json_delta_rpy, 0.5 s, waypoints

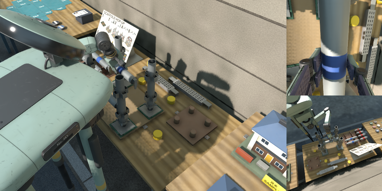R 633 124 930, 37 -11 -92, 87 -29 39, 41. Base. Camera -206 -552 1770, 61 39 -69, 54 -84 0

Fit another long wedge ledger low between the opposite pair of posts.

{"arm": {"position": {"x": 34.7, "y": -29.9, "z": -30.4}, "rotation": {"roll": -0.2, "pitch": -0.5, "yaw": -0.1}, "grip": 0.27}}
